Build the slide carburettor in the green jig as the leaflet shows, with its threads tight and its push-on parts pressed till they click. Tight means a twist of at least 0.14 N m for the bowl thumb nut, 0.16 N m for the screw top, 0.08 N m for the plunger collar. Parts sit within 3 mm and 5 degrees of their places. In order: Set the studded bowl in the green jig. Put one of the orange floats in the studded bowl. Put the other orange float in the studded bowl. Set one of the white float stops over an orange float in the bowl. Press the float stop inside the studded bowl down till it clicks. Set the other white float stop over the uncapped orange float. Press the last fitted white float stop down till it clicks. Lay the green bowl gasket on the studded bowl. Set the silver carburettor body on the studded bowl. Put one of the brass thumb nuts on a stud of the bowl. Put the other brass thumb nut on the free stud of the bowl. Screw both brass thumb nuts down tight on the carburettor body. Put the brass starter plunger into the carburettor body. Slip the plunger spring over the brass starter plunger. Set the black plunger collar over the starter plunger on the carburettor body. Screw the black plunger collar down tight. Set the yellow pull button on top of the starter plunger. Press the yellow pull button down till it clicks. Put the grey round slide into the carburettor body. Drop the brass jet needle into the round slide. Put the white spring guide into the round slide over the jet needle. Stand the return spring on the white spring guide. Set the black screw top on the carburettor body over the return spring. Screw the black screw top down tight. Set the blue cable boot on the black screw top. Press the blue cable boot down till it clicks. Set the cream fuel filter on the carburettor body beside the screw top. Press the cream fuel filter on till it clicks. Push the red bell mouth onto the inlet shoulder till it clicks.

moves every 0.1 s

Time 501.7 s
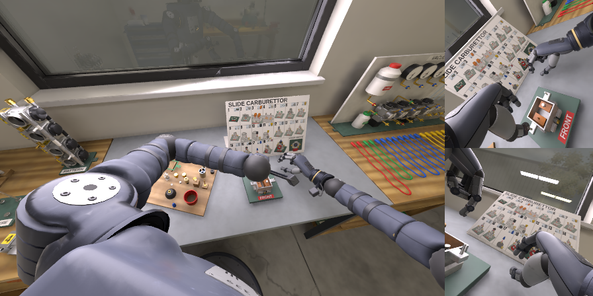C548 R573644354448572547476436573023t515528624i523565625m506566625r490541566l478539559e611585250 L537629332501600506457506410020t515478625i515430626m507456574r490460566l478461560e451593335 E532548

L478502500501519501500t500495500i500506500
L478502500501519501500t500496500e459481502
L478501500500519501500t500496499i501506499
L478501501500520501500t501483495i503518494m500500498r500499498l501500498
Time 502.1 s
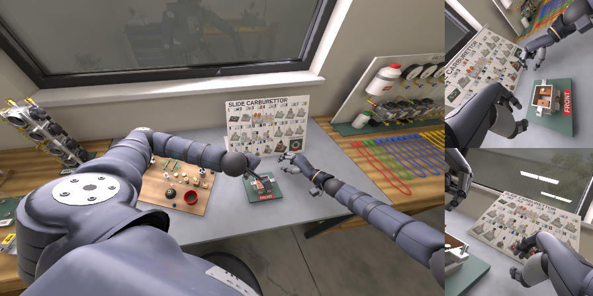C548 R573644354448572547476436573023t515528624i523565625m506566625r490541566l478539559e611585250 L528630332501600507434506425011t515472624i515436626m507456574r490460566l478461560e433585336 E532548

L477501501500520501500t500499500i499500500m500500501r500500501l501500500
L477501501500519501500i499495501r500500501
L478501500501519501500l500500501
L478502500501519501500
